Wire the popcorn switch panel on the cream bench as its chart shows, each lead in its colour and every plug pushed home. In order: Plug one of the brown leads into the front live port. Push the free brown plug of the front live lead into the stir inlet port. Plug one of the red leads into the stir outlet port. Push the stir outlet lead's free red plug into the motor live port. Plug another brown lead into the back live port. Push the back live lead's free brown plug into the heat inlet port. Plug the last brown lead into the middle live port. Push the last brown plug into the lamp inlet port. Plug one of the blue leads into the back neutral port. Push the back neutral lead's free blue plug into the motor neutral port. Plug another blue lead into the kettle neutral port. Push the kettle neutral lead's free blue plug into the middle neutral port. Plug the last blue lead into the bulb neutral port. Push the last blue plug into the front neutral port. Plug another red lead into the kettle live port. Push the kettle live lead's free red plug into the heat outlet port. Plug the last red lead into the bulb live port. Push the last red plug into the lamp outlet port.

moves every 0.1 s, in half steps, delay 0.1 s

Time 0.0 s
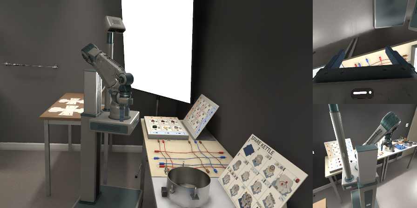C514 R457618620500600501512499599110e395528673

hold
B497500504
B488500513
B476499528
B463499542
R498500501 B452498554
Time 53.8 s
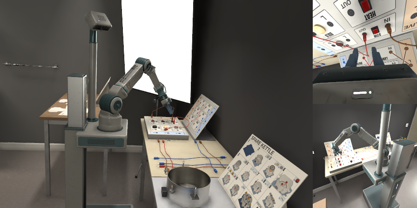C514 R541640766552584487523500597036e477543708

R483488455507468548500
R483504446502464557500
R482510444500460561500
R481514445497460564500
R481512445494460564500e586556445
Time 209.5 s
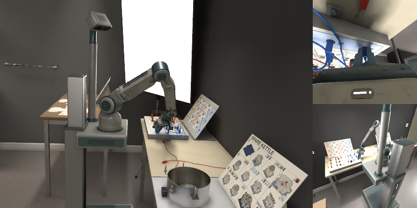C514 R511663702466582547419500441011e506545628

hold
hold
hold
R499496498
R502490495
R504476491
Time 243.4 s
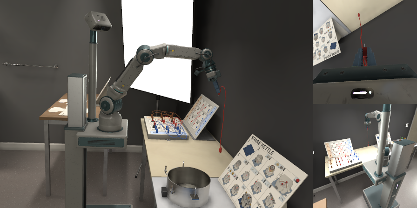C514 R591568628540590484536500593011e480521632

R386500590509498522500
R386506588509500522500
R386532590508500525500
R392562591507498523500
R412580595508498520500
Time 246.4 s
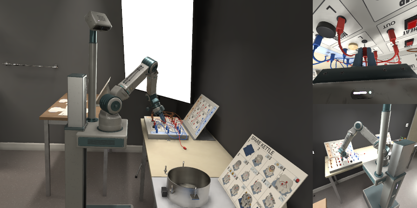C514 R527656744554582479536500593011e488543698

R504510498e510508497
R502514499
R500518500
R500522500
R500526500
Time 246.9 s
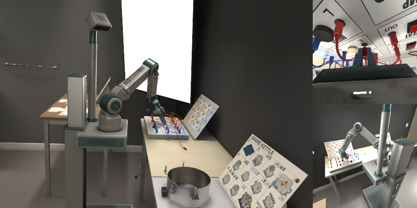C514 R528659744554582479536500593011e490546698

R500528500501500502500
R500530500
R502528499
R502528499
hold
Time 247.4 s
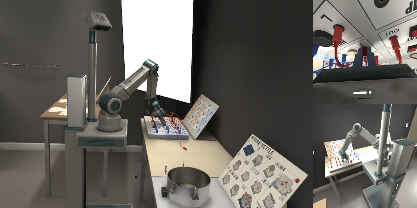C514 R528661744555581479536500593011e490548700

hold
R502520499
R500514500
R500506500
R500500500
R500498500
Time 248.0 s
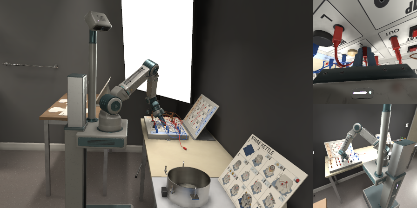C514 R528661744555581479536500593011e490547700

hold
hold
hold
R500498500502500499516
hold
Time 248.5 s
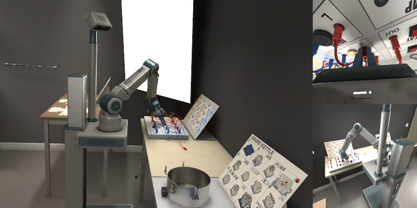C514 R528661744553582479536500593016e491547699

R500500500500500500500
R500500500
hold
R496492500
R492482502
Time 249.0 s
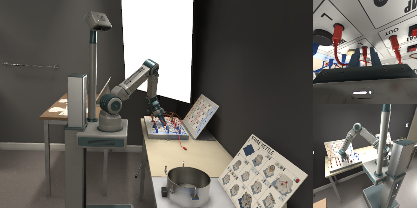C514 R528661744554582479536500593027e490547699

R487462505
R483444506500500500509
R482424505501500502500
R484412499503502505500e479450455
R495418478506504517500
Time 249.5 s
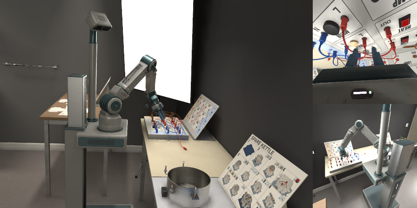C514 R524648745553582480536499593036e486540696

R508438453511506530500
R523468423518510545500
R533494402526512554500
R544512385528514560500e562502354
R549520381531514561500e574528345
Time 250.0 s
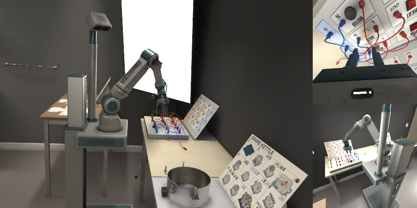C514 R528638729522597490543500590036e488529672

R550522378532512558500e574550338
R551520375534512557500e568570339
R551518375534512557500e561588343
R551516377533514555500e552602356
R551518380535512554500
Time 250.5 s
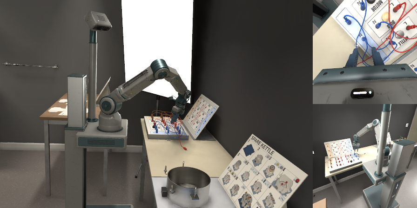C514 R540643698473595517552500585036e505542633

R551520380535512552500
R551526380535512552500
R551534384534510548500e528638432
R545548396530508541500
R539558410524508533500
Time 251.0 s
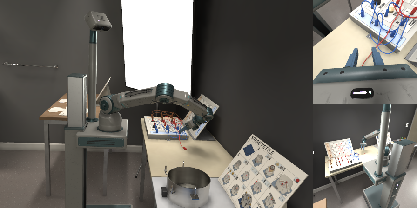C514 R553648668440565547561499579036e514572607

R527560434514506522500
R520558456506502512500
R510544477503500505500
R505532488
hold
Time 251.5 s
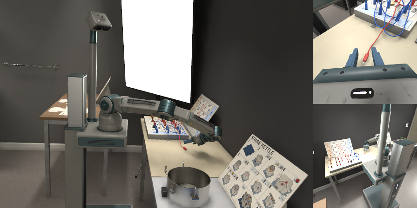C514 R558661655434551556564499577036e518595606

R501506497
hold
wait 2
R496492502500490500500
R494484501497480499500
R490470503495464496500
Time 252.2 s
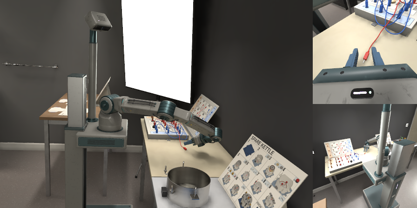C514 R558662654433551554562500578036e519597607

R487460500496450493500e517478547
R484446499498436492500e521472559
R486442498497428490500e519446576
R487442500497424490500e514414603
R488446499497422490500e506406607
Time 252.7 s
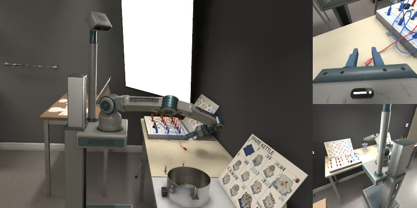C514 R555651654420556519522499598036e523589620

R492462497500422491500e498426589
R496480493501420493500e493438578
R498500492503420496500e490446577
R502510495501422497500e486452565
R504520494501422497500
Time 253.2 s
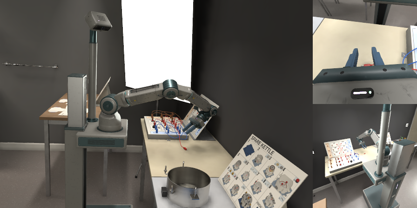C514 R554643653429561465456500590036e523570642

R508522494503422496500
R507522496503422496500
R507522501503422496500
R508522503504422498500e480460508
R511522503504424498500e479462499
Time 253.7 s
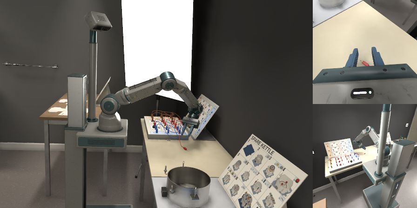C514 R555648652468563429409500541036e518560650

R511522503504424498500
R508522507504426500500
R506528508504434500500
R505536509503446501500
R502544508502462499500e505508497
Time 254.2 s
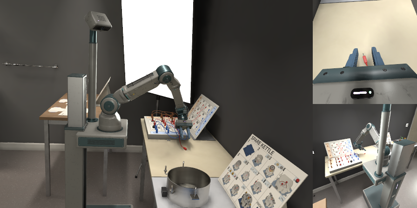C514 R558654654517565426402500478036e513551651

R498546510502476499500
R498538505
R496526502
R498512501500500500500
hold
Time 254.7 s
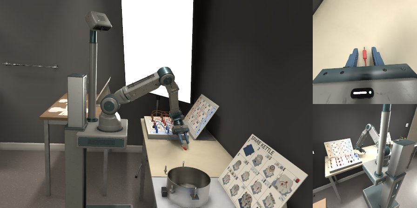C514 R558664655531565431409500459036e515554651

hold
hold
R504508498500500500487
R505518497500502500500
R507530496
R506532499
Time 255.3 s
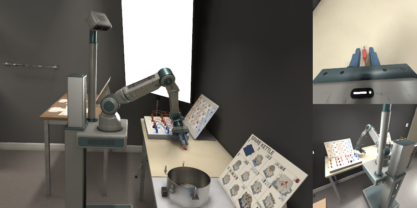C514 R558666655531565431409500459023e516556652

R504526500
R502518499
hold
hold
R500500500
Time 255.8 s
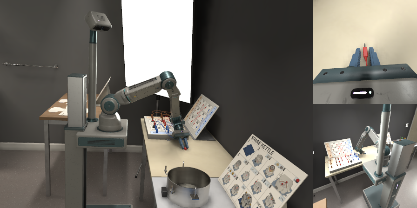C514 R559672655530565431408500460023e519561653

R500500500502500499477
hold
hold
hold
hold
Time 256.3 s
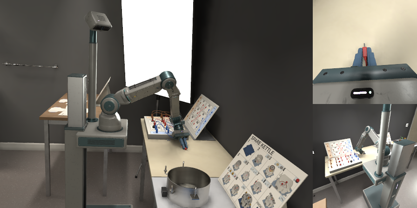C514 R559672655531566431408500460011e518561652

hold
R499490503
R498478505
R496456509502502499500e486472494
R494440514503506496500e478458491
R491426522511514490500e468446490
R490420532519524484500
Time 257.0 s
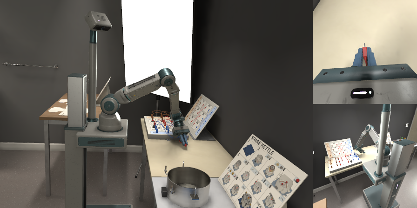C514 R559664656530566431408502461011e516555651

R488420538530536476500
R486424543538544469500
R483430549541548466500
R478436558543550465500
R470450574542548467500e458456501
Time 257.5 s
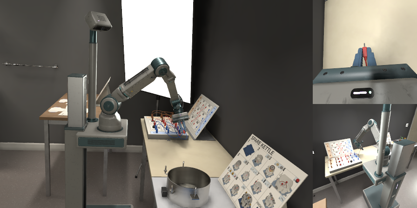C514 R555645666527577442405530495011e504539649

R461464585540546468500e465466511
R453480601536542470500e472476528
R445488611535540471500e476482541
R440492616533540472500
R439494614535540473500
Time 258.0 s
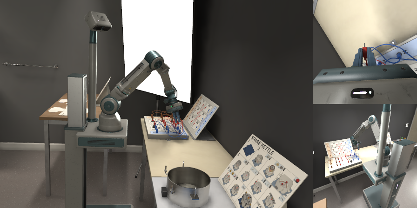C514 R545637689531586459424548543011e495531653

R439494614535540473500
R439494614535540471500e478496558
R438496615535540471500e481502564
R437496613535540471500e481506568
R437496613535540471500
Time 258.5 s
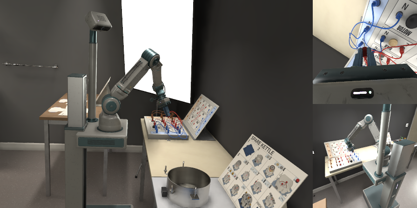C514 R529635718542587473458545579011e489529668

R436496612535540471500
R438500611535540471500
R438506606534540474500
R443522595532538475500e480540589
R453540578529536474500e486548586
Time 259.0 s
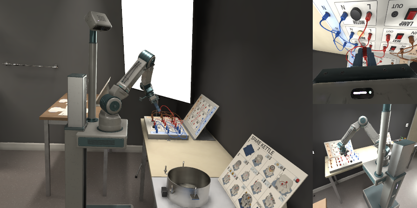C514 R513635747556581482498524597011e483533689

R465560554527530477500e490554577
R477572534520522483500
R489568517514514488500
R495556507508508494500
R496538502
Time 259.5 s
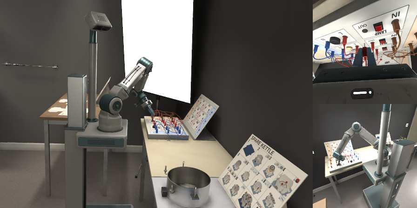C514 R505649760565574483523502597011e480546708

R499524498
R500510500
hold
hold
hold
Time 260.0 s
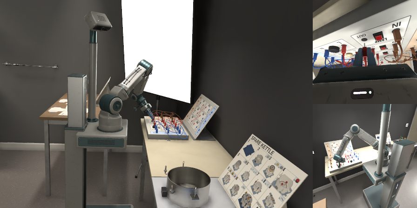C514 R505655761566574484524500597011e480549711

R500504500
R500508500501500502500
R500510500
R500510500
R499514498
R500518500
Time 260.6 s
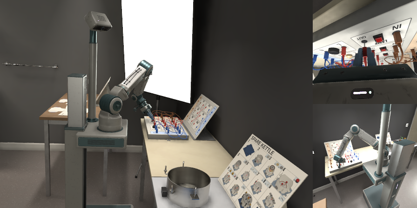C514 R505657761565574484524500597011e481550711

R500522500
R499526498
R499528498
R499528498
R499528498
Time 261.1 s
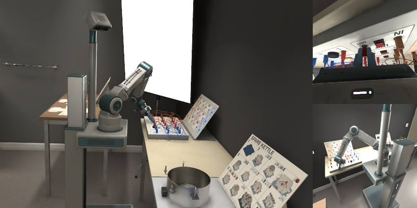C514 R505661761566573484524499597011e481553714

R499526498e514518502
R499526498499500507500e515516499
hold
hold
hold
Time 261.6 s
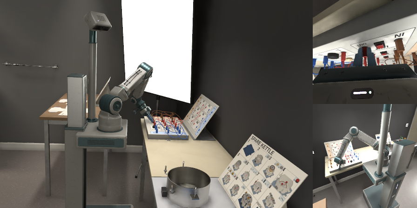C514 R505661761567572484524500597011e481554714

R499520498
R499512498
R499506498
R499500498
R499498498
hold
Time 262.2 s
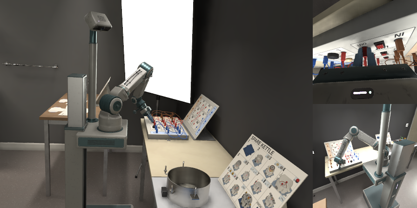C514 R505661761566574484524500597011e482554713

hold
R497498499500500500516
hold
hold
hold
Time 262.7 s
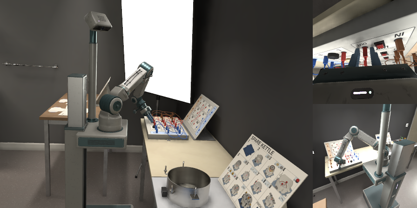C514 R505661761565574484524500597027e482553713

R500496500
R496490502
R490476503500500500505
R482460505
R476438506500500500514
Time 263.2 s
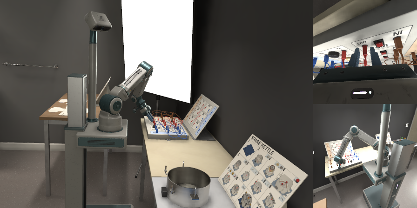C514 R504659761565574484524500597032e481552712

R473418505
R472408494500498504532e483440457
R471404479501496511500e486430438
R469408457504494516534e486420415
R462416434506492524500
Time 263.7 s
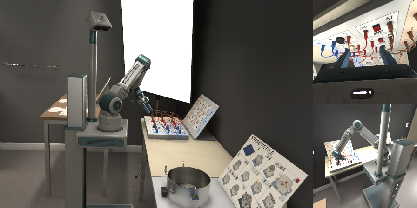C514 R497639760563576485523500597078e476538703

R458428423505492527500
R462440421506492529500
R467456436504492525500
R476470454502494517500
R487484475501496511500
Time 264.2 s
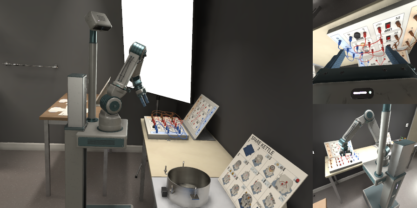C514 R488622743546588493515500599110e468519676

R495494491
hold
hold
hold
hold
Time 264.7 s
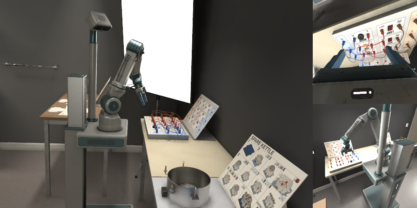C514 R486620740542591494513500599110e465516672

hold
hold
hold
hold
hold
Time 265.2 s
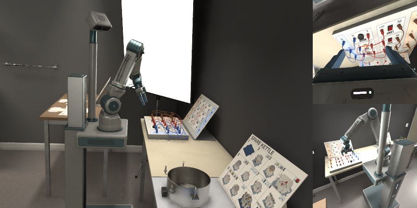C514 R486620740542591494513500599110e465516672

hold
hold
hold
hold
hold
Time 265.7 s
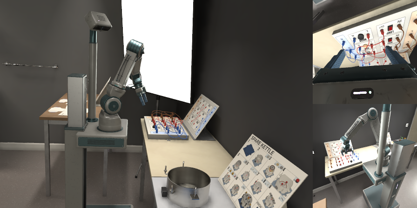C514 R486620740542591494513500599110e465516672

done
